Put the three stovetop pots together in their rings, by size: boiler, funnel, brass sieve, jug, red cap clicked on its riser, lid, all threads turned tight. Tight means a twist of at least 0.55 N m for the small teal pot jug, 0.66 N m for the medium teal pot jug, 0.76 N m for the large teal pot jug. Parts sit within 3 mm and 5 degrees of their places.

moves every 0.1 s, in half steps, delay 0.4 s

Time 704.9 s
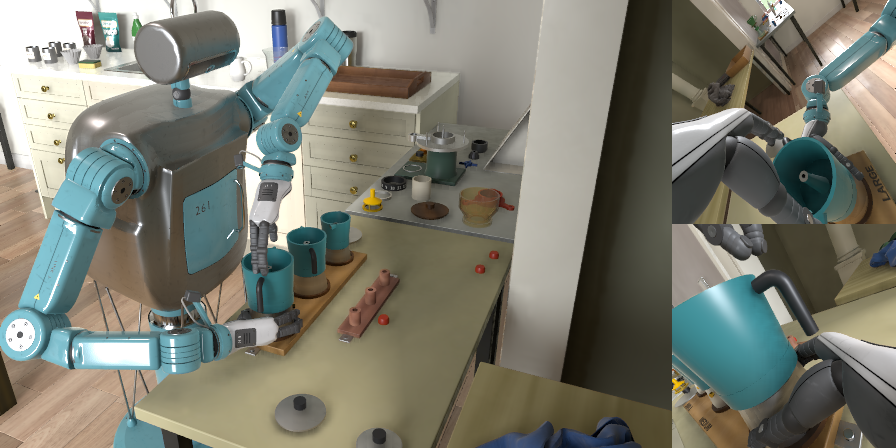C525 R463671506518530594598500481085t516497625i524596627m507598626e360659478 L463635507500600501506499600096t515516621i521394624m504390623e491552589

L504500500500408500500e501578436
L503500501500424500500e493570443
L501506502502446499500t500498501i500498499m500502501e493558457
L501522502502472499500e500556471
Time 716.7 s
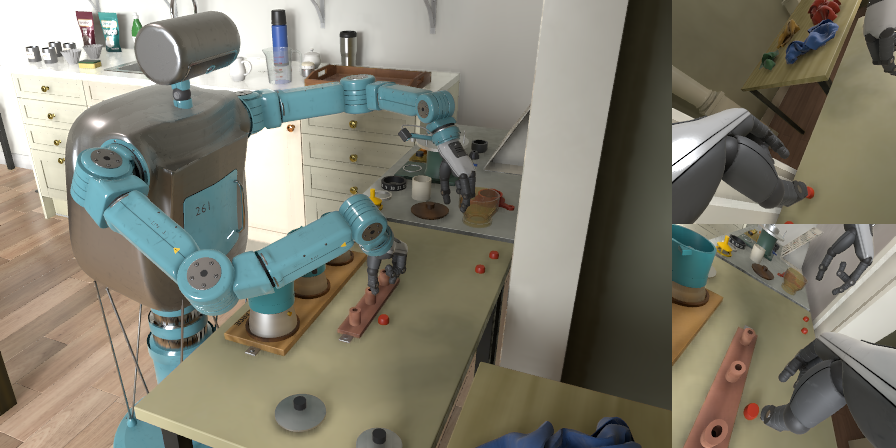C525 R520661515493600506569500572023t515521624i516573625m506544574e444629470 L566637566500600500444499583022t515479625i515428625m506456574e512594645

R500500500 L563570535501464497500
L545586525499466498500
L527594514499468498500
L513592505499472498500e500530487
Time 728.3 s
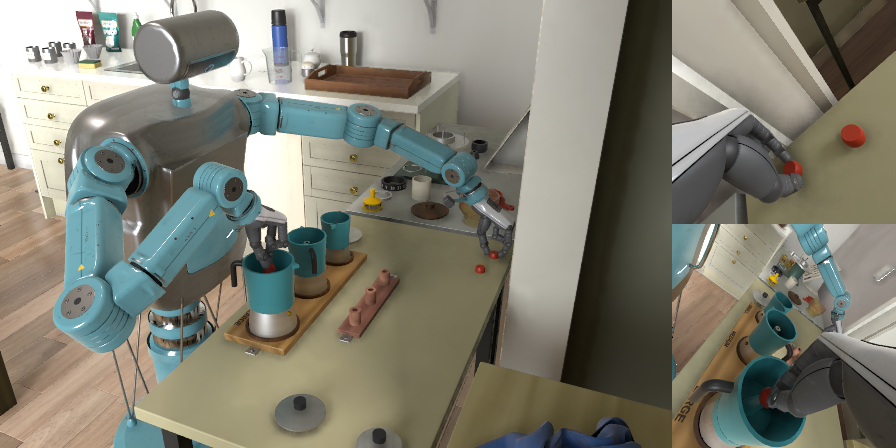C525 R464639507502600500565499576000t516537625i518547624m507544568e406627444 L593678582500600500409500542008t515469624i515437625m507455562e514611632

R526450457500514500500t500482500i495523501m500500506 L475406499500532500500e496458537
R547474427500520500500t500482500i497522500m500500506 L457412498500536500500e490458549
R557496409500522500500 L437426497500538500500
R558508407500522500500t500494500 L420442495499538503500
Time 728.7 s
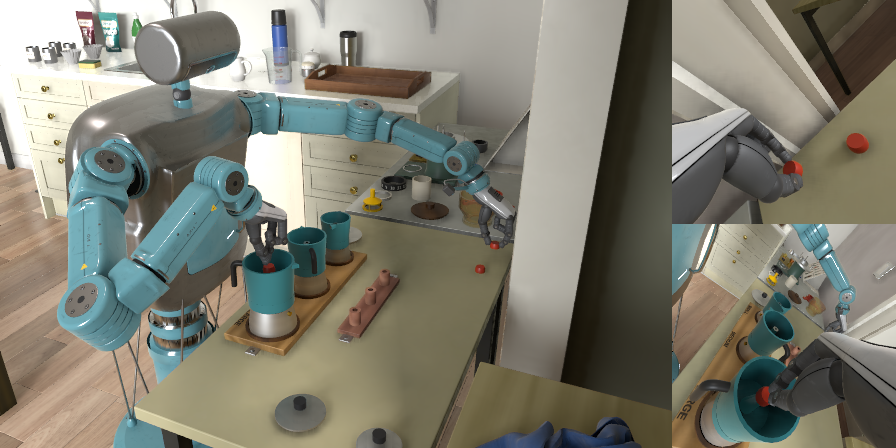C525 R464635506500600500565500576000t515540624i520549625m507544567e407626444 L593668582500600500413500549008t515469624i515437625m507455562e514608634

R558514407499522498500 L405462496499536503500
R560514406499522498500 L397474493501534502500
R558516407497520499500 L394482495501532502500
R558516407497520499500 L391486494499532503500e474492548
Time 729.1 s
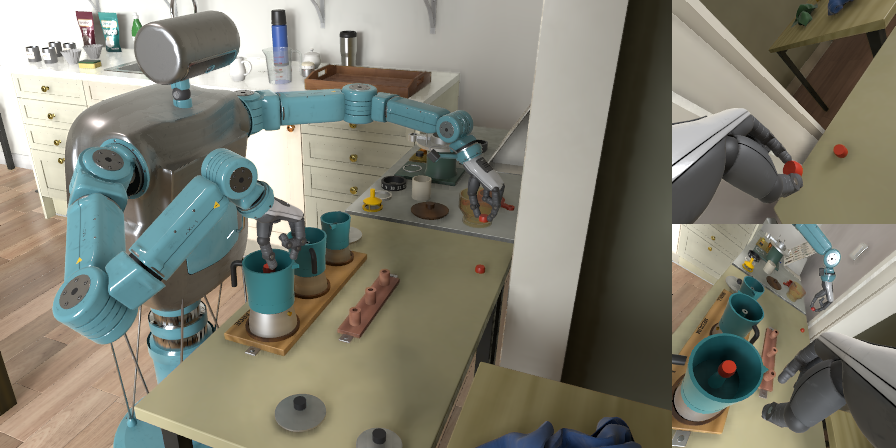C525 R474630491499600500575500566020t515522624i516571625m507544574e407621442 L582651581501600500429501570008t515469624i515437625m507455562e512600644

R560516408500520500500 L391488494499532503500e474492543
R560514408499520498500 L391488494499530503500e473494541
R560516408497522499500 L393488493501530502500
R559516408497522499500 L393488493501532502500
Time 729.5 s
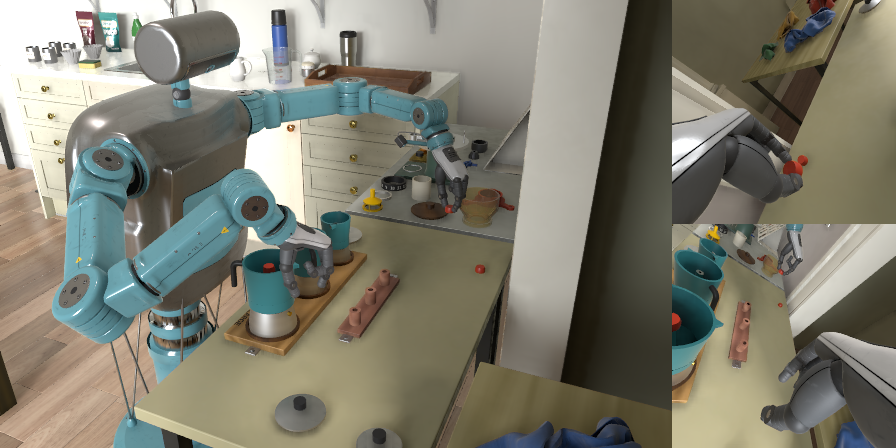C525 R486634471499600500584500554022t515521624i516572625m507544574e407621442 L561645580501600500448500586008t515469624i515437625m507455562e506598657

R557524409497522499500 L393486493499532503500
R556536412497522499500 L392486496499532503500
R550556423497524499500 L392486496501532502500
R542574438497526499500 L395490494501534502500
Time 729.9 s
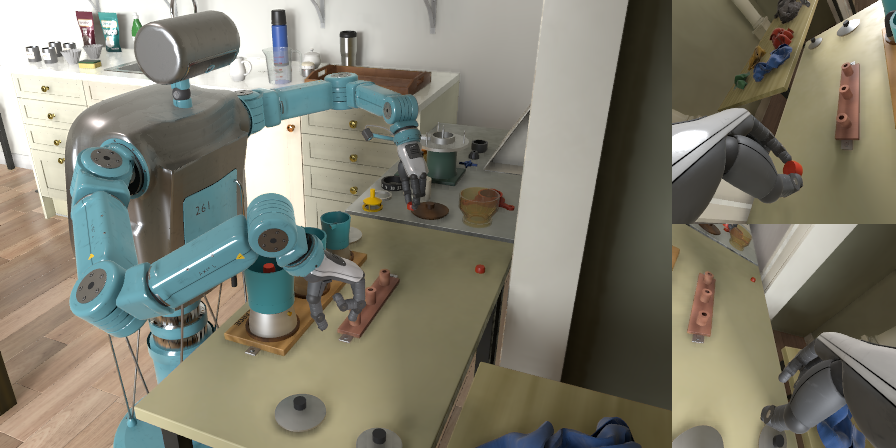C525 R499637451499600501592500540023t515521624i516572625m507544574e413619444 L538642579501600500469500595008t515469624i515437625m507455562e501597666

R528590456497524499500 L404492492499534503500
R517594474499522498500 L415498493499534503500e499496503
R508576489499516498500 L431518495501528502500e502498499
R505552496497510499500 L447536496501520502500
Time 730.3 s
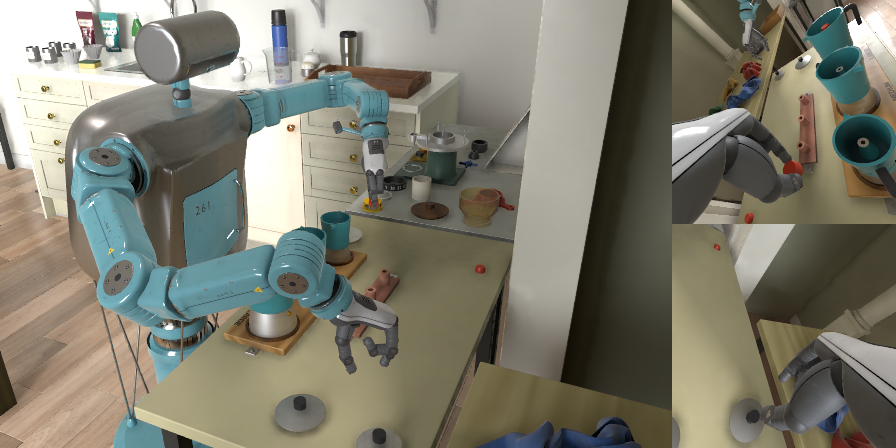C525 R510646434499600501597501524023t515521624i516572625m507544574e423618447 L515639578501600500492500600008t515469624i515437625m507455562e497596671

R502524499 L471542498
R501510502500502500500 L489540501
L500524500
hold
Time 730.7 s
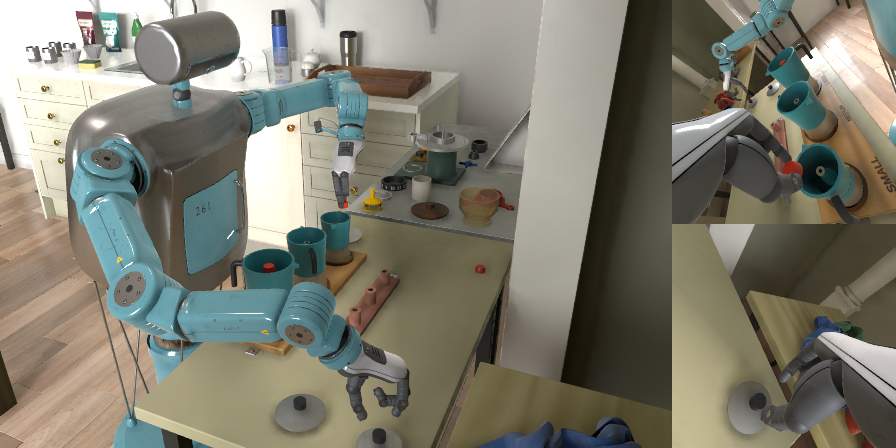C525 R513663429500600500599500510023t515521624i516572625m507544574e424624450 L498640577500600500514500599008t515469624i515437625m507455562e496596671

L500502500
hold
hold
R498506501 L498506501500502500500
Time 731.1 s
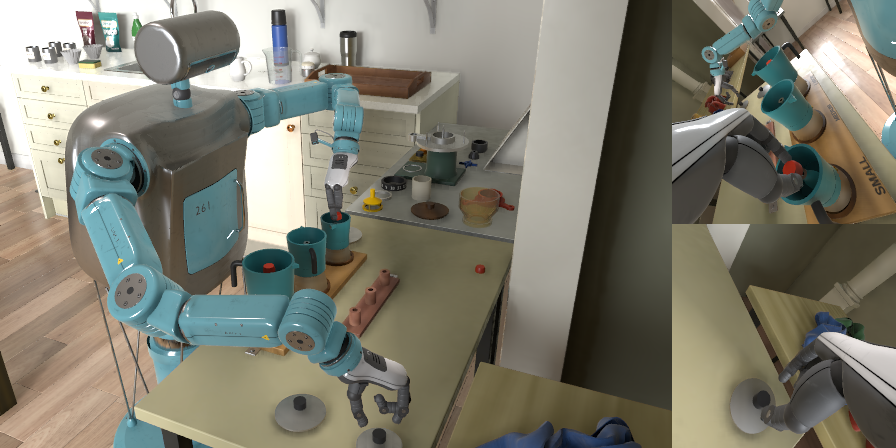C525 R513665429500600500600500509023t515521624i516572625m507544574e424625450 L496647577500600500517500599008t515469624i515437625m507455562e496598671

R497516504t500503500i499498500 L496514500
R499532503t500505500i499496500 L497516499
R500540500i500496500 L500512500
R500534500t500504500 L500510500
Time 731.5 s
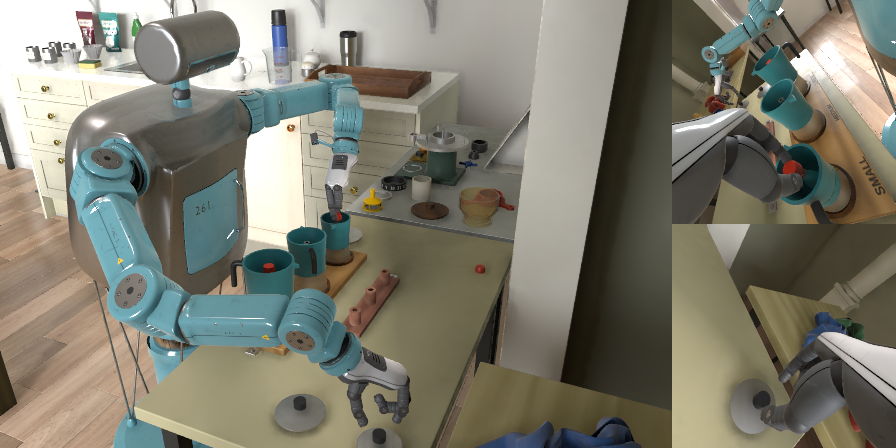C525 R513665429500600500600500509023t515521624i516572625m507544574e424625450 L496647577500600500517500599008t515469624i515437625m507455562e496598671

R500518500t500501500 L500508500
Rt500504500i500496500 L500510500
R500504500t500504500i500496500 L500514500
R500502500t500505500i500496500 L500510500
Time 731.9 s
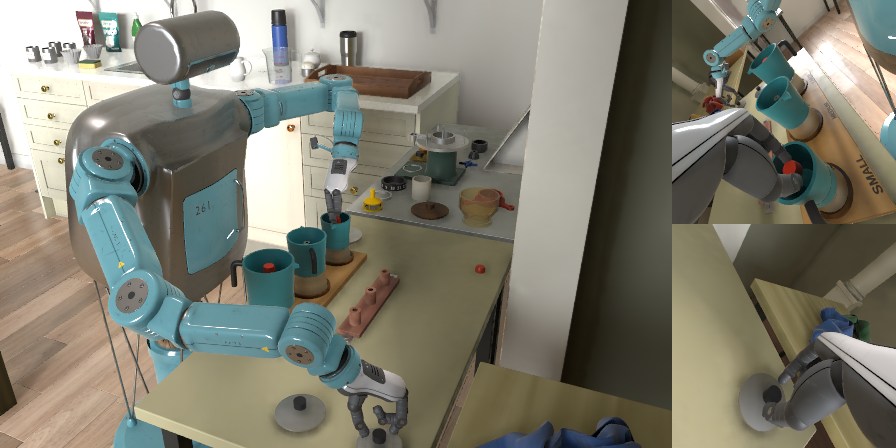C525 R513672429500600500600500509017t515525624i515569625m507544574e423627451 L495650577500600500518500598008t515469624i515437625m507455562e496599671

Rt500504500i500496500 Lt501490497i501508498
Rt500504500i500496500
Rt500501500i500498500
Rt501505498i501495498m500500499
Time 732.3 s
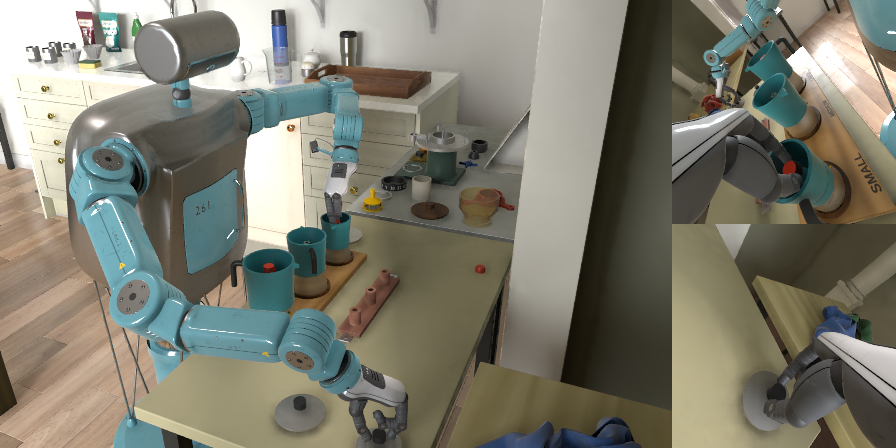C525 R513673429500600500600500509011t515529624i515566625m507544574e423628452 L495652577500600500518500598008t515469624i515437625m507455562e496600671

Rt501509497i502491497m500500497
Rt501510497
Ri501491497m500500497
Rm500500497 Lt501493498i501506498
Rm500500497 Lt500498500i500502500
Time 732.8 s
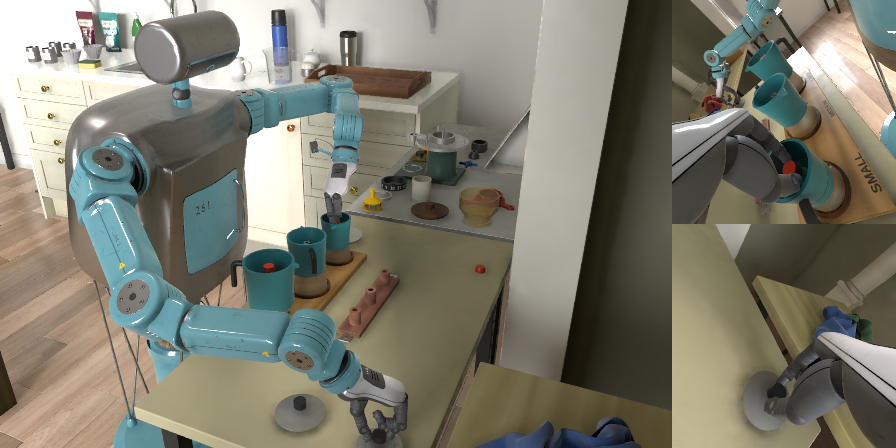C525 R513673429500600500600500509009t515530625i515564626m507544574e423628452 L495652577500600500518500598008t515469624i515437625m507455562e496600671

Rm500500497 L500500500t500501500i500499500
Lt500501500i500498500
Rm500500497 Lt500501500i500498500
Lt500502500i500497500
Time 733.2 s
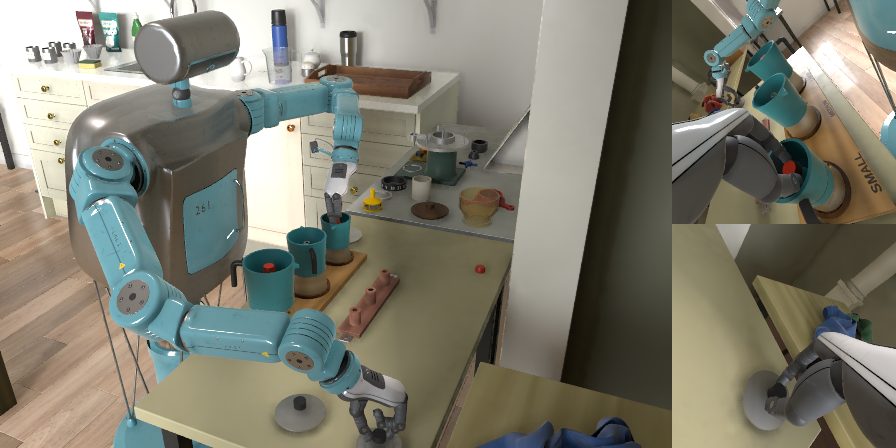C525 R513673429500600500600500509007t515531624i516563625m507544570e423628452 L495652577500600500518500598008t515469624i515437625m507455562e496600671

L500498500
Rm500500497 L500484500i500497500
L500472500t501499500i500499500m500501512
L500480500t501492499i501506499m500501510
L502494499t502486497i502513497m500500505
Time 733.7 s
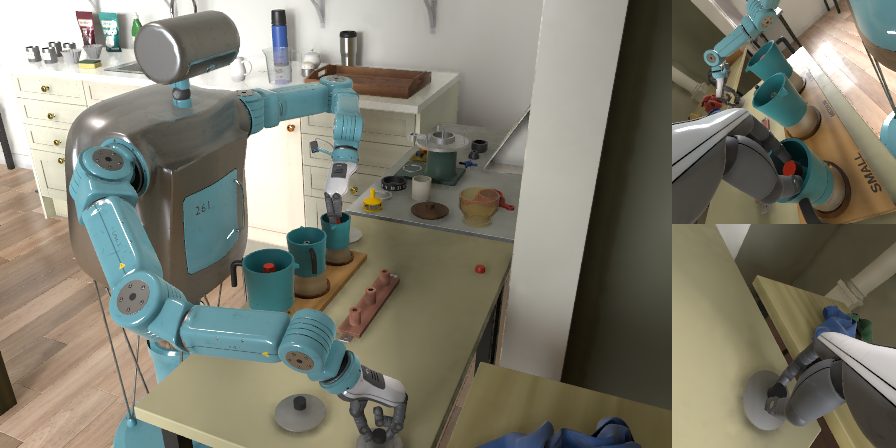C525 R513673429500600500600500509007t515531624i516563625m507544566e423628452 L495652577500600500517500598010t515471624i515436625m507455562e496600671

Lt500500501i500499501m500500504
L500502500t499500501i499499502
L500504500t499502502i499498502
Lt500497500i500503500
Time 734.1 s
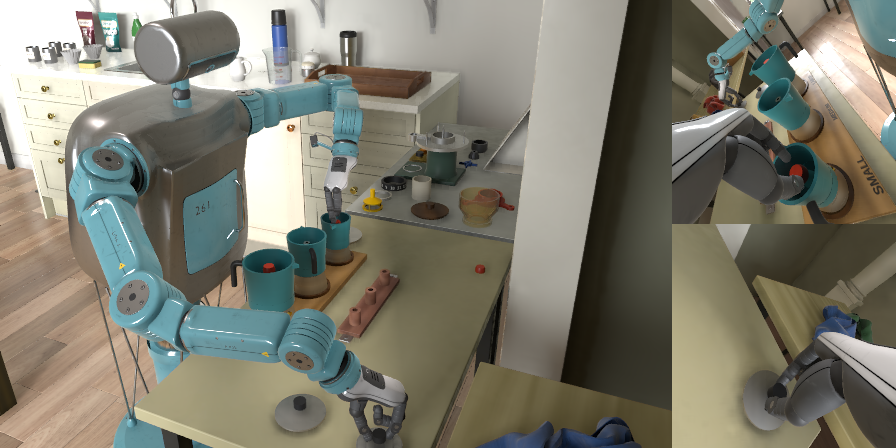C525 R513673429500600500600500509007t515531624i515563625m507544563e423628452 L495648577500600500518500598009t515470624i516435625m507457571e496599671

L500502500t500495500i500506500
L500502500t500495500i500505500
L500504500t500496500i501505500
L500504500t500496500i501506500
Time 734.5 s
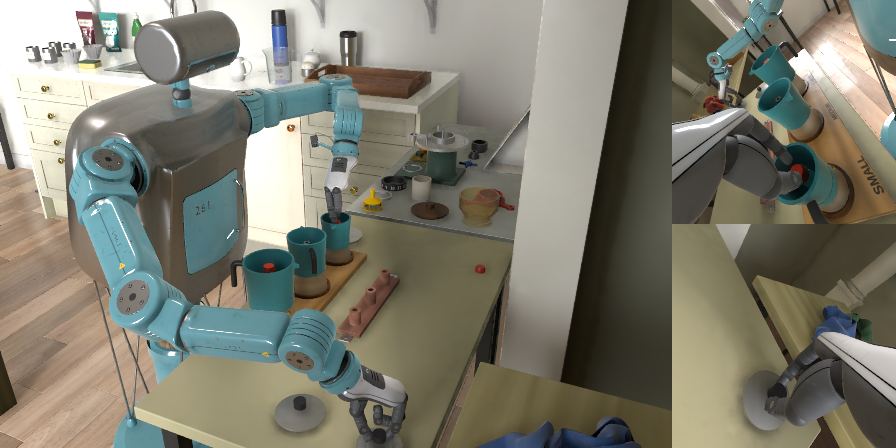C525 R513673429500600500600500509007t515531624i515563625m507544563e423628452 L496649577500600500518500598004t515466624i516438626m507457574e496599671

L500506500t500496500i501505500
L500508500t500495498i501506498m500500499
L500514500t501488495i502512494m500500497
L500520500t502481491i503518490
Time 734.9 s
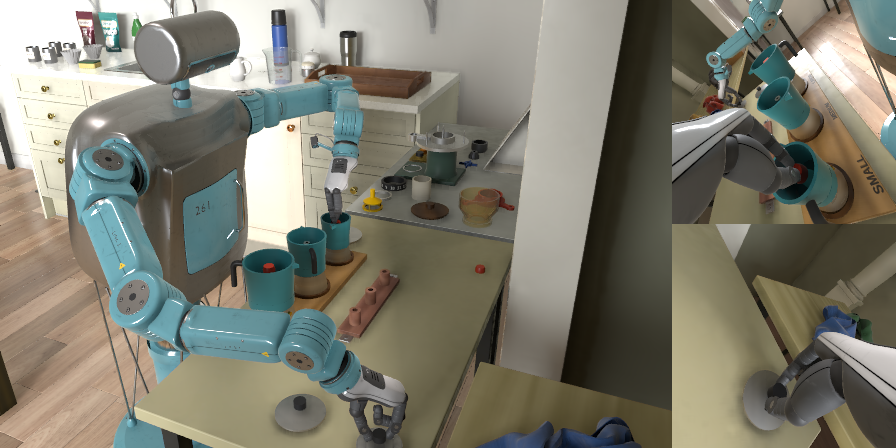C525 R513673429500600500600500509007t515531624i515563625m507544563e423628452 L496649577500600500518500598000t515461624i516444626m507457574e496600671

L499528503i503518491m500500497
L499532503m500500497
L495532504m500500497
L495532504
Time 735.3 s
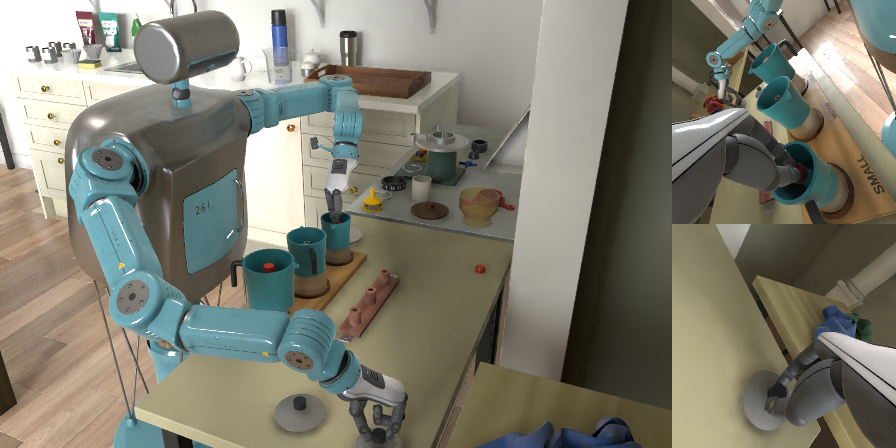C525 R512673429500600500600500509007t515531624i515563625m507544563e423628452 L496650576500600499517501598000t515462625i516446626m507457573e496600671

Lm500500497
hold
Lm500500497
Re494490492
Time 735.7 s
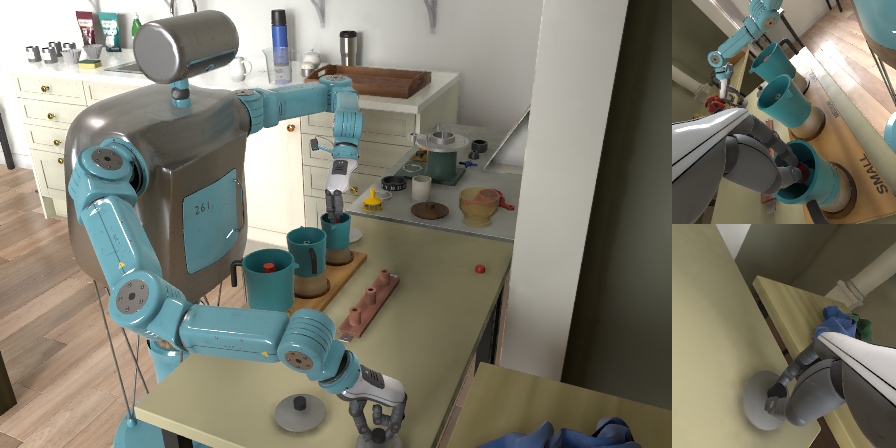C525 R512673429500600500600500509007t515531624i515563625m507544563e423628452 L496650576501600499517501599000t517463624i522446625m507457569e496600671

Re491482486 Lm500500497
Re491478486
hold
Re497488495 Lm500499499
hold
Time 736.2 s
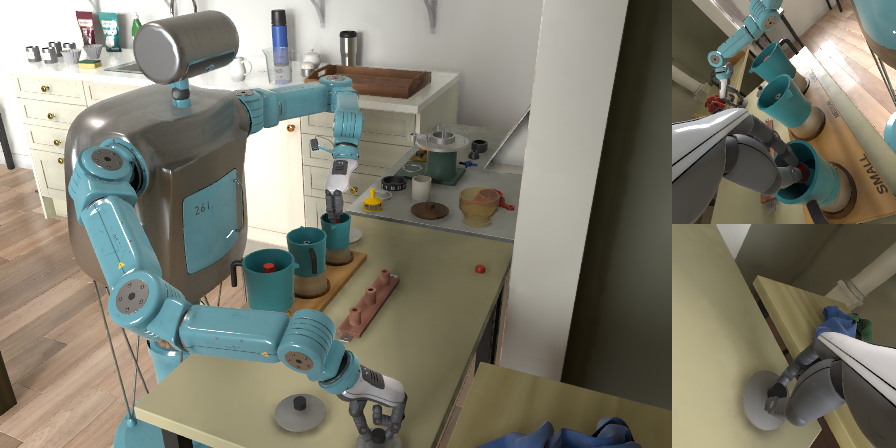C525 R512674429500600500600500509007t515531624i515563625m507544563e423628451 L496650576501600499517501599000t517463624i522447625m507457566e497600671

hold
hold
R502484499 L495518504t500481493i497515493m500499500
R503464501500498500500 L495500504t500483494i497514494
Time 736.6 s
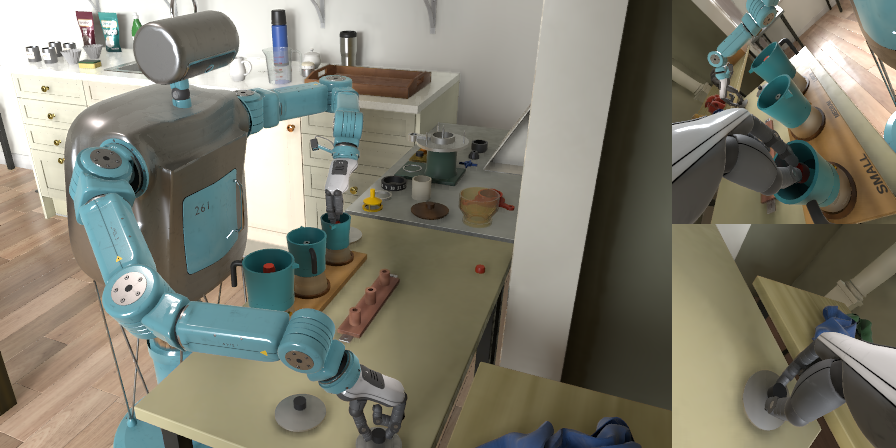C525 R512673429500600500600500509007t515531624i515563625m507544563e422624449 L496650576501600499517501599000t517463624i522447625m507457563e497600671

R503436501500496500500 L500474504t500491496i497508496m500500502
R501414502500494500500 L512448501500498500500t502506500i499492500m500501506
R498400501500492500500 L541450494499492498500t501519501i498479501m500503508e506478490
R499396503500492500500 L574468487500486500500t501519502i498479502m499501508e514480482
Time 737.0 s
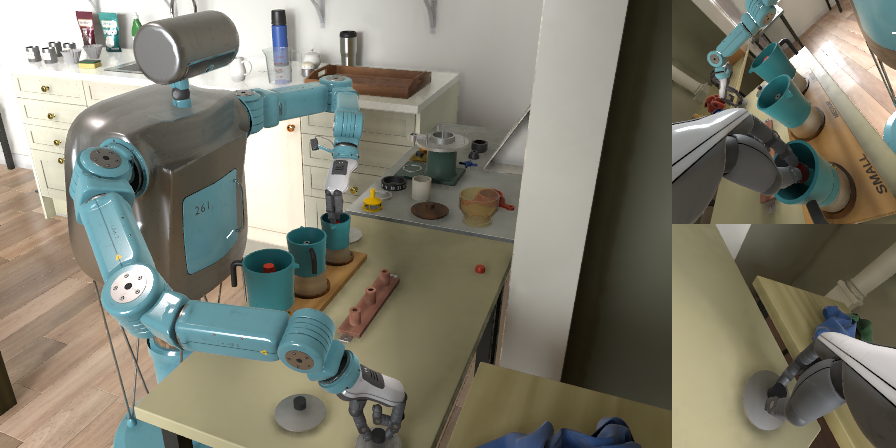C525 R512672429500600500600500509007t515531624i515563625m507544563e422624449 L496650576500600499517500599000t516462624i521446625m507456563e497600671

R500396513500492500500 L595488486500484500500
R497402530500490500500 L602500487500484500500t500506500m500499503
R494416554500490500500 L602508487500486500500
R491434575500490500500 L601512485499486498500
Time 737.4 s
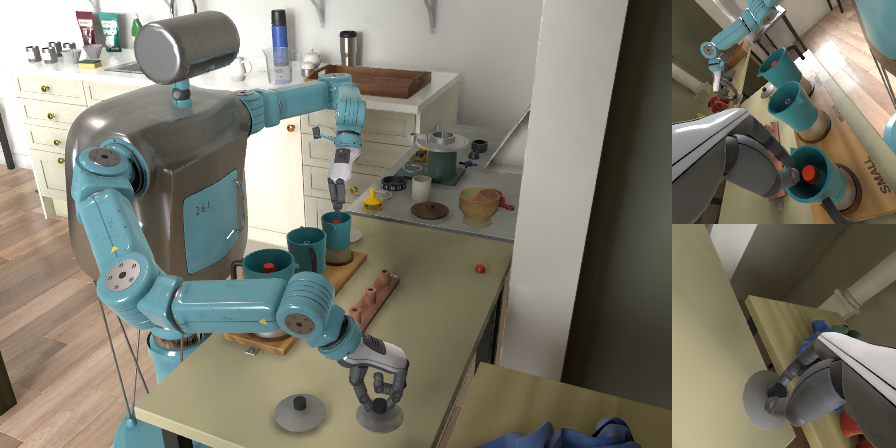C525 R512655429500600500599500513007t515531624i515563625m507544563e422617447 L499642576500600500515500599002t515466624i516441625m507457568e497597671

R490460591501490502500 L601514485499486498500m500500501
R488480601501490502500 L601512485499486498500
R488494605503490501500t500510497i501492498m500501499e494508496 L601512485499486498500e526500452
R488500607503492501500e497508499 L601512485501486497500
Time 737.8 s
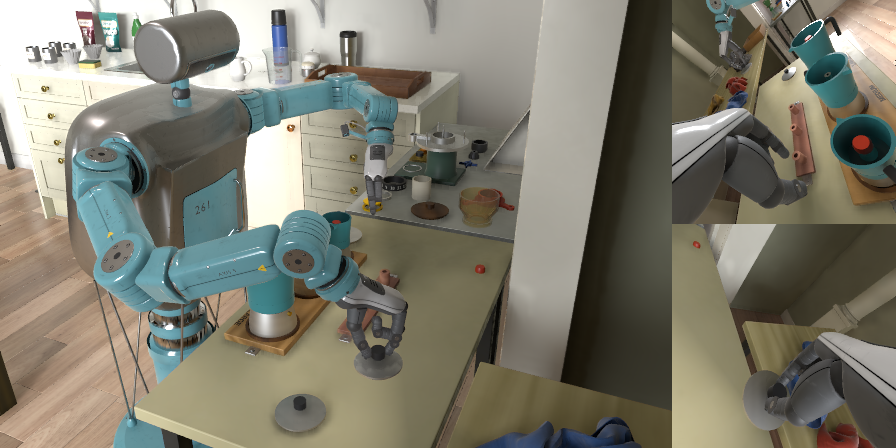C525 R512635436501600499598500520007t515531624i515563625m507544563e423609445 L520641573499600500504500600022t515479625i515427626m506457573e501597665

R488500607502492499500 L603510485501486497500
R488502607500492500500 L601514485499486498500
R488502607501492502500 L600522486499484498500
R488500607503492501500 L597532485502484499500
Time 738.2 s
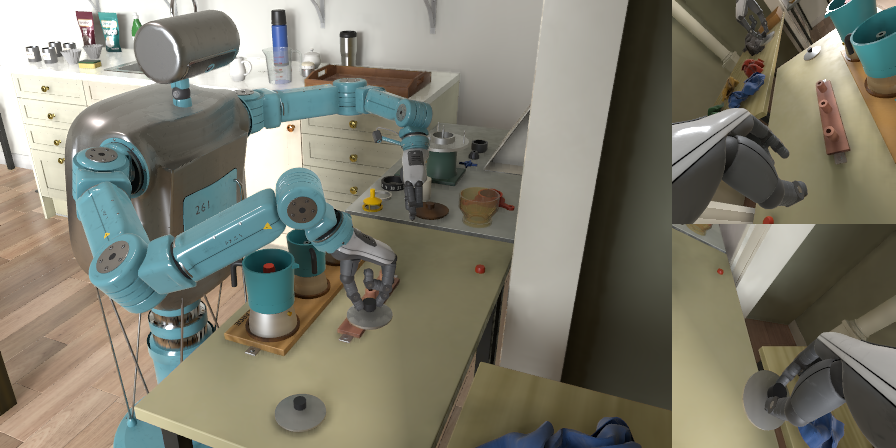C525 R509629456500600499596500527007t515531624i515563625m507544563e422609445 L542644570499600499494501600022t515479624i515427626m506457574e507598656

R488500607502490499500 L586550486502484499500
R488502605500490500500 L574566487501482497500
R488502607500492500500 L552580493501482497500
R488500607501492502500 L533582495499486498500
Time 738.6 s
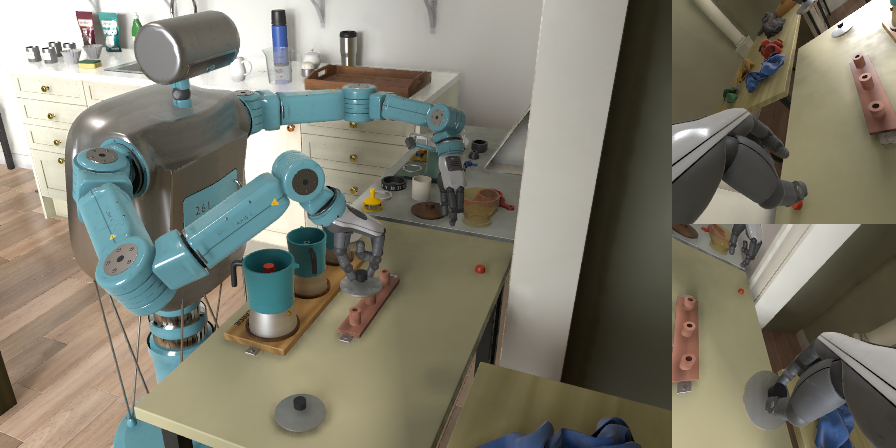C525 R507629479500600499595500532008t515532624i515563625m507545562e424611446 L563647567499600499483501599022t515479624i515427626m506457574e513600642

R488500607501492502500e547494535 L517568499499490498500
R488500607502492499500 L506546499501492497500
R488500605502492499500 L502522499
R488500605502492499500 L500508500
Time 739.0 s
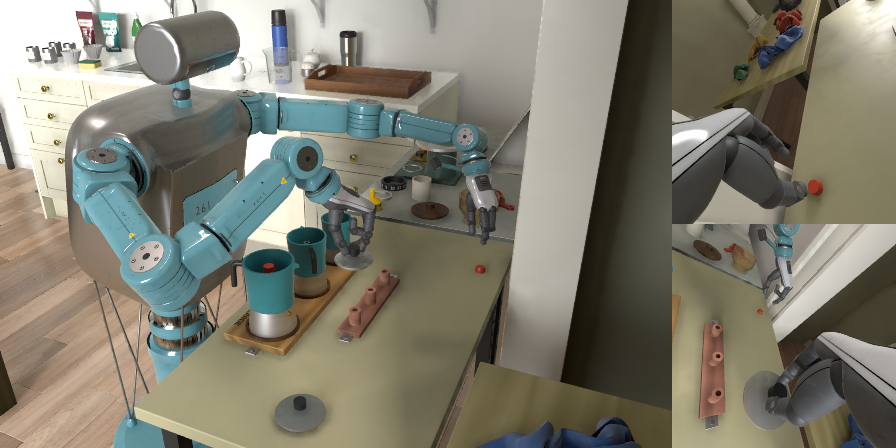C525 R504629502500600499593500538008t515532624i515563625m507545562e432613451 L579659565499600500471500596022t515479624i515427626m506457574e515606626

R488500607500492500500
R488500607500490500500
R488500607500490500500
R488502605502492499500
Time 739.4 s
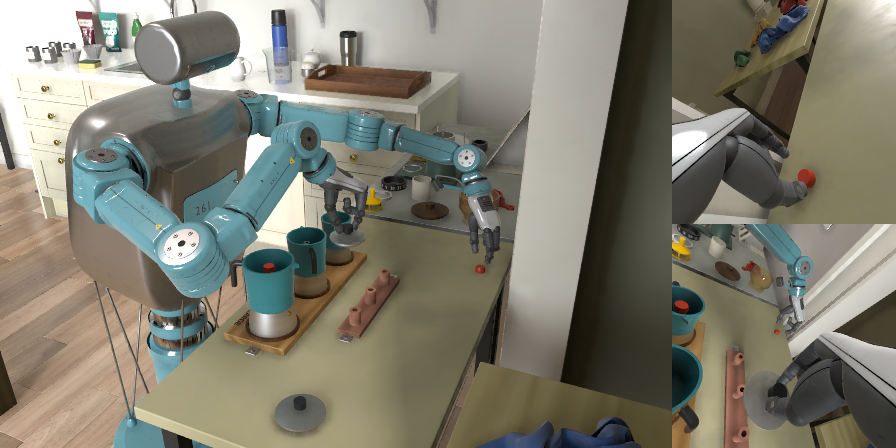C525 R501629525500600500590500543008t515532624i515564625m507545562e443612460 L581670565500600500466500594022t515479624i515427626m506457574e514611623

R488506605502492499500
R488510605500490500500e532488573
R490524595500490500500e525472559
R491536579502492499500e518462538
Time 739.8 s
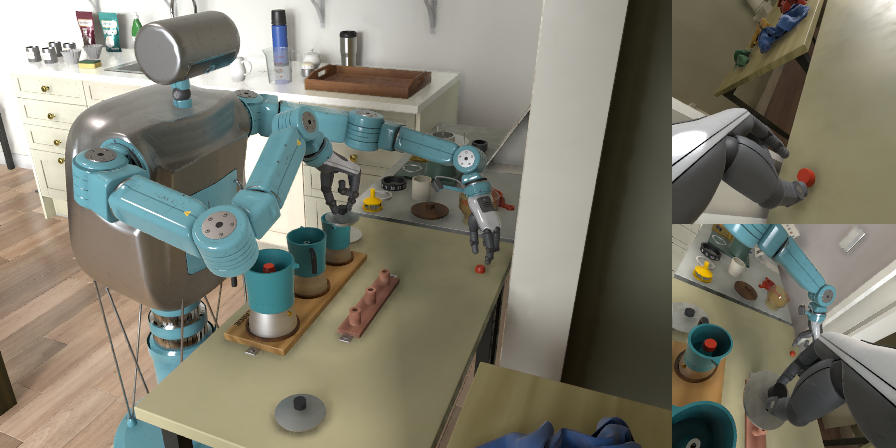C525 R499629548500600500587500549008t515532624i515564625m507545562e453610474 L581670565500600500466500594022t515479624i515427626m506457574e514612623

R494542549502494499500e509468520 Le503494501
R498538523e503480505
R498522505e499490498
R500508500
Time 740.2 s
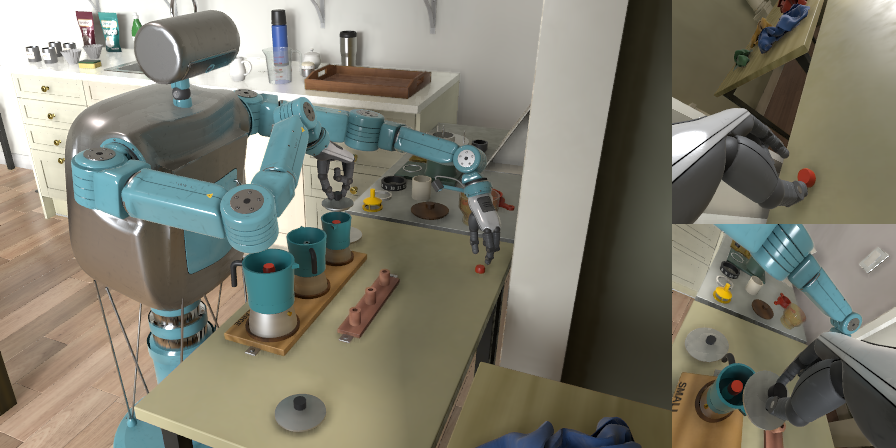C525 R496631570500600499584500555008t515532624i515564625m507545562e461607489 L581670565500600500466500594022t515479624i515427626m506457574e514611623

hold
hold
R500506500500498500500 L501506502
R501512502e501492497 L501516502t500497500i500504500
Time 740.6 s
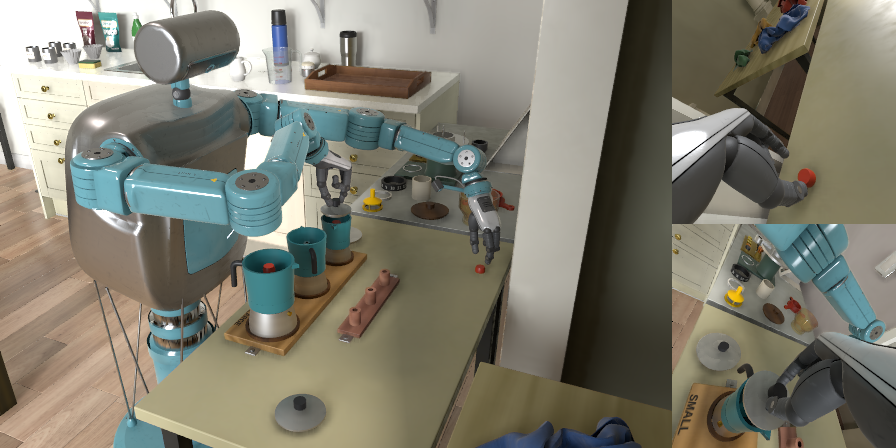C525 R495639577500600500582500557008t515532624i515564625m507545562e462602492 L581670565500600500466500594022t515479624i515427626m506457574e515610623

R503514501e501484497 L499530503
R502510499e499484498 L498540501t500493499i501508499m500500498
R499508498e499486498 L500530500t499500500i500502500m500499500
R500508500e499488498 L499516498t500497499i500505499m500500499
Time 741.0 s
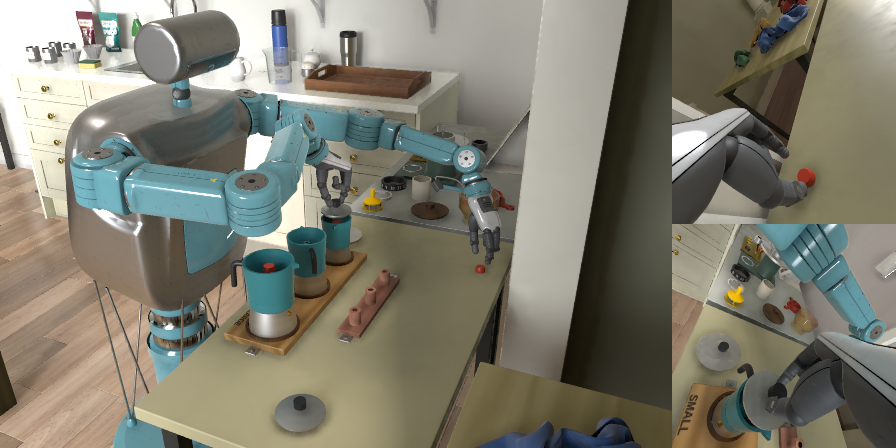C525 R496639577500600500582500557008t515532624i515564625m507545562e462602491 L581670565500600500466500594022t515479624i515427626m506457574e514611623

R500512500 L502508499t500500501i500501500m500500501
R500512500 Lt500497500i500505500
R499510498 L500502500t500497500
Lt500495500i500504500
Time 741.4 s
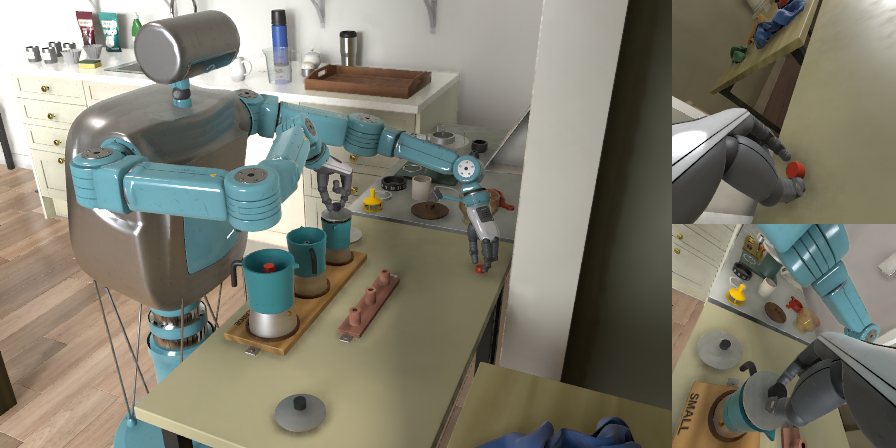C525 R496642577500600500582500558008t515532624i515564625m507545562e462599491 L581677565500600500466500594014t515474624i516433625m507457573e514614621

R500502500 Li500505500
Lt500498500i500503499
Lt500495499i501507498m500500498
Lt501490497i502510496m500500497
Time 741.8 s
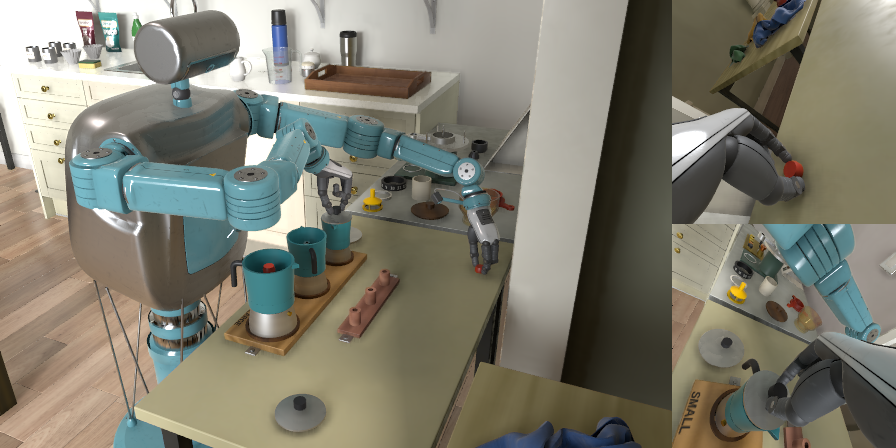C525 R496644577500600500582499558007t515532624i515564625m507545562e462599490 L581678565500600500466500594011t515473624i515436626m507457574e514615620

hold
Lt501489497i502511497m500500497
Lm500500497
R498502501 Lm500500497
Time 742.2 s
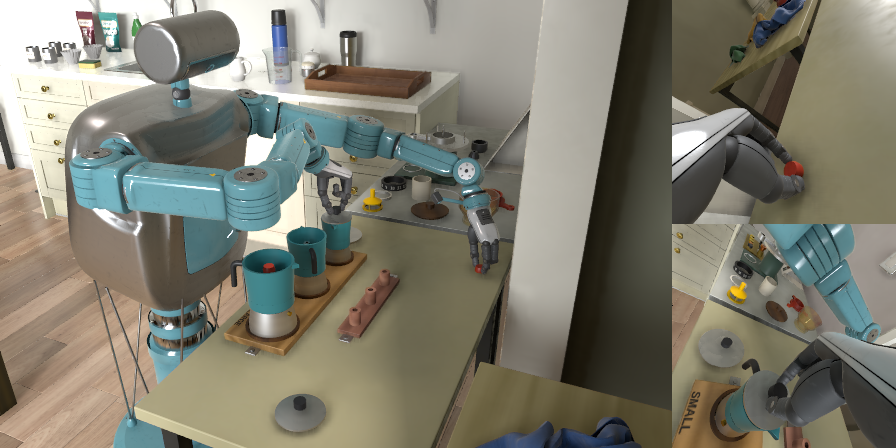C525 R496644577500600500582499558007t515532624i515564625m507545562e462599490 L581678565500600500466500594009t515472625i515438625m507457573e514615620

Rt501507498i501493498 Li501510497m500500497
R498500501t500502500i500498500
Rt500499500i500501500 L500498500m500500497
R500500500t500499500i500501500 L500484500500502500500
Rt500498500i500502500 L500464500m500500497
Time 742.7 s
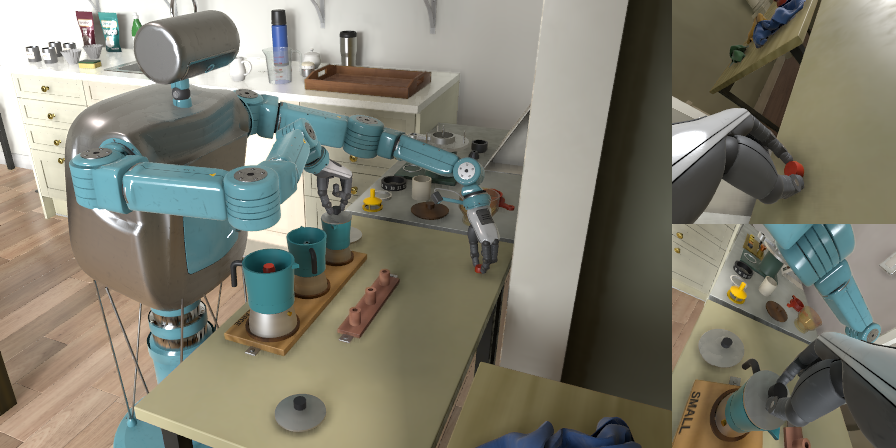C525 R496644577500600500582500558007t515532624i515564625m507545562e462599490 L581678565500600500466500594008t515471624i516439625m507456569e514615620

Rt500498500i500502500 L498434501498506501500
R500496500 L493412499498510501500
R500482500t500498500m500499503e500472500 L480402494500512500500m500499498
R500466496t500497500i500502500m500499506e498450496 L461402492500514500500
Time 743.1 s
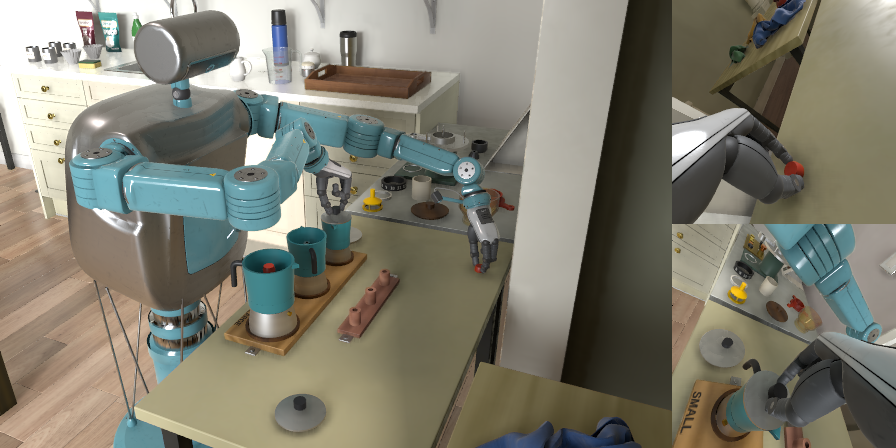C525 R495644577500600500582500558010t515530624i515565625m507545562e462599491 L581677565500600500466500594008t515471624i516439625m507456566e514614620

R499446483t500493500i500506500m499500507e493448486 L438414490500516500500
R495434467t501493500m499500506e486456471 L420432485501516502500e491462557
R493444437 L405454481501514502500e492470553
R491462409m500500502 L397470478499512503500e488480550
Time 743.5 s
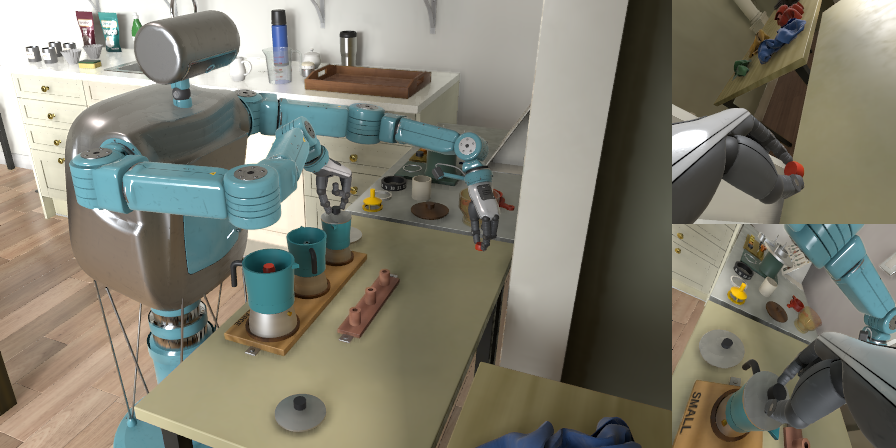C525 R495642577500600500582500558012t514528624i515567625m507545563e462597491 L579660564500600500472500596008t515471624i516439625m507456564e515606626

R490482394499500503500m500500502 L394482477499512503500e489486543
R488492391m500500502 L393482475498512501500
R487498391m500500502 L392484478500512500500
R487500391m500500502 L391482476501514502500
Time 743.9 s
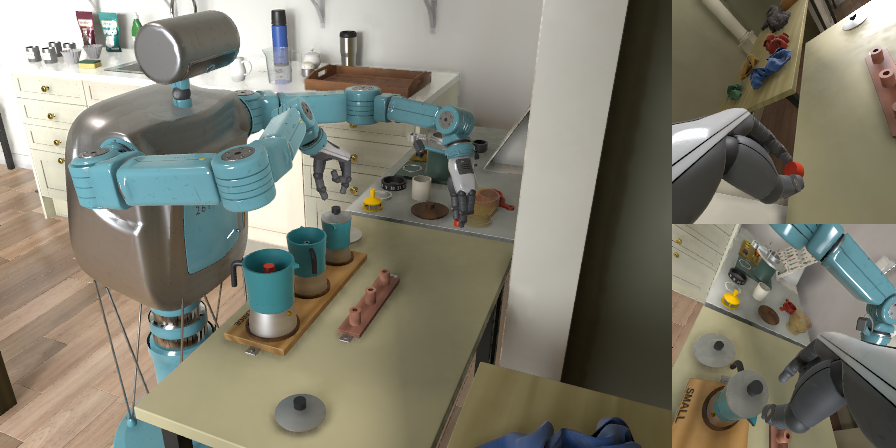C525 R495630570501600500582499558022t515522624i515573625m506544570e459588484 L563645561501600500483500599009t515471624i516439625m507455562e514598638

R489500392 L391484476501514502500
R489500392 L394484477499512503500
R489500392m500500501e420510438 L395482479499512503500e499482498
R488500391e417508446 L392482478501512502500e503478492
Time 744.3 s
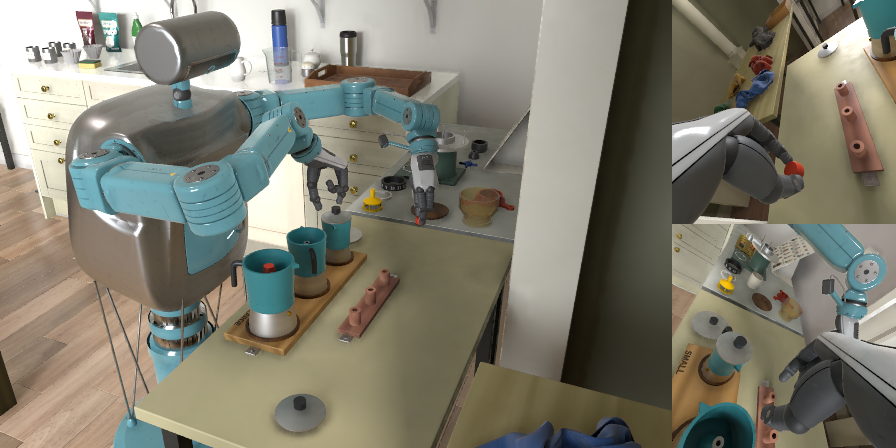C525 R492628547500600500582500558023t515521624i515573625m506544572e447590464 L541641557501600500491500600009t515471624i516439625m507455562e511595646

R488500391e419510454 L391484476500512500500e506480480
R489502392e422512461 L394486477500512500500e508482474
R489500392 L394486477499514503500e508482465
R488498391 L395490479501516502500
